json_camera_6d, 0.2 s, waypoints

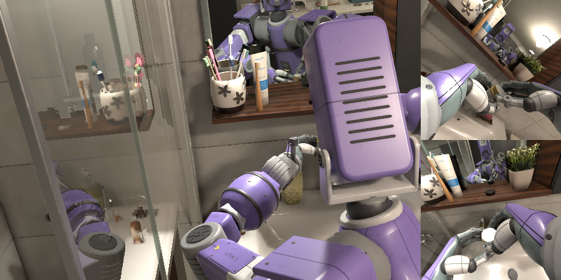R 312 -7 1342, -54 65 53, 30 -44 85, 33, tips 15 24 124, 21 71 125, 4 73 126, -12 65 122. L 305 13 1353, 93 -9 35, 36 36 -86, 36, tips 15 -20 124, 21 -71 125, 4 -72 125, -12 -67 122. Camera 938, -12 -90 -42
{"right": {"position": [0.312, -0.007, 1.342], "rotation": [-0.785, -0.618, -0.042, 0.298, -0.437, 0.849], "gripper": 0.033, "thumb": [0.015, 0.024, 0.124], "index": [0.021, 0.071, 0.125], "middle": [0.004, 0.073, 0.126], "ring": [-0.012, 0.065, 0.122]}, "left": {"position": [0.305, 0.013, 1.353], "rotation": [0.045, -0.928, -0.369, 0.360, 0.360, -0.861], "gripper": 0.036, "thumb": [0.015, -0.020, 0.124], "index": [0.021, -0.071, 0.125], "middle": [0.004, -0.072, 0.125], "ring": [-0.012, -0.067, 0.122]}}

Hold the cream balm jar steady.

{"right": {"position": [0.311, -0.007, 1.341], "rotation": [-0.785, -0.618, -0.042, 0.298, -0.436, 0.849], "gripper": 0.034, "thumb": [0.015, 0.023, 0.124], "index": [0.021, 0.072, 0.125], "middle": [0.004, 0.074, 0.126], "ring": [-0.012, 0.066, 0.122]}, "left": {"position": [0.304, 0.013, 1.353], "rotation": [0.045, -0.929, -0.368, 0.361, 0.359, -0.861], "gripper": 0.021, "thumb": [0.019, -0.059, 0.110], "index": [0.020, -0.049, 0.119], "middle": [0.004, -0.060, 0.121], "ring": [-0.012, -0.067, 0.122]}}
